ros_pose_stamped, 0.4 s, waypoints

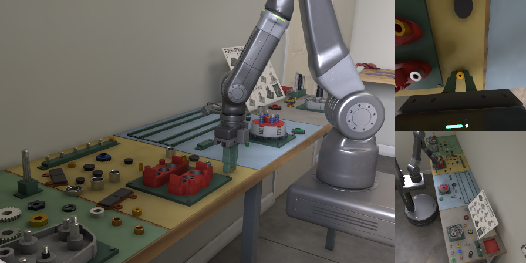R 344 104 865, 0 0 -100, 0 -100 0, 19. Base. Camera -184 1099 1283, 52 -81 -27, -84 -55 3
pose: {position: {x: 0.3437, y: 0.1041, z: 0.8652}, orientation: {x: -1.000, y: -0.002, z: -0.002, w: 0.000}}
gripper: {position: 0.0192}
base: {forward: 0.0000, left: 0.0000, turn_left: 0.000}

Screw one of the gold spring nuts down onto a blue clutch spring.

pose: {position: {x: 0.3441, y: 0.1039, z: 0.8808}, orientation: {x: -1.000, y: -0.002, z: -0.002, w: 0.001}}
gripper: {position: 0.0000}
base: {forward: 0.0000, left: -0.0002, turn_left: 0.000}
